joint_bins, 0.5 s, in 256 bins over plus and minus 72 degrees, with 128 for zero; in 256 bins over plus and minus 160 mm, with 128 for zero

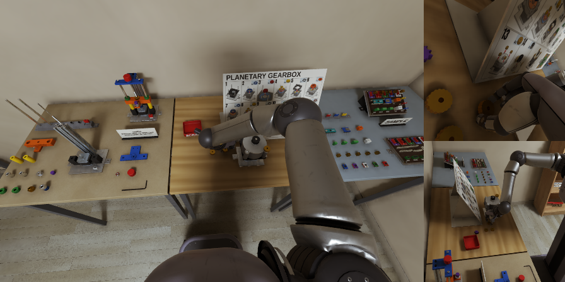R joints 97 13 43 89 71 73 -35, 509 -95 15, 0 0 -100, 50 -87 0, 12, tips 13 20 104, 13 54 105, 5 36 61, -8 34 54. Torso joints 809. Base. Camera 122 -6 669, 55 -4 -83, -7 -100 0

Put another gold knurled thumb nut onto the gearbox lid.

148 140 129 152 121 124 110 0 128 129 128 128 128 128 128 128 126 128 128 126 128 128 128 128
